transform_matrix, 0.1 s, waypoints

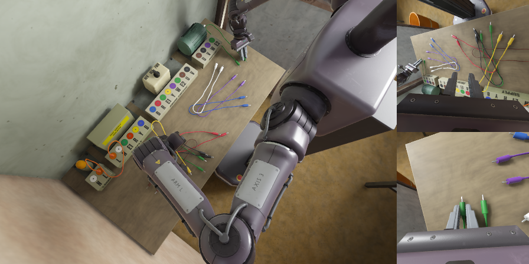R 356 -275 835, -48 14 -86, 28 96 0, 13. L 304 363 1103, -4 -50 -87, 19 85 -50, 24. Base. Camera 173 486 1939, 11 -23 -97, -81 -59 5
right matrix: -0.830 0.278 -0.483 0.356 0.240 0.961 0.140 -0.275 0.503 0.000 -0.864 0.835; gripper: 0.013
left matrix: -0.980 0.193 -0.042 0.304 0.188 0.846 -0.499 0.363 -0.060 -0.498 -0.865 1.103; gripper: 0.024
base: 0.000 0.000 0.000

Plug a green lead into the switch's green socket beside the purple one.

right matrix: -0.835 0.264 -0.483 0.356 0.225 0.965 0.139 -0.276 0.503 0.007 -0.864 0.836; gripper: 0.000
left matrix: -0.981 0.192 -0.037 0.304 0.185 0.846 -0.500 0.364 -0.065 -0.497 -0.866 1.103
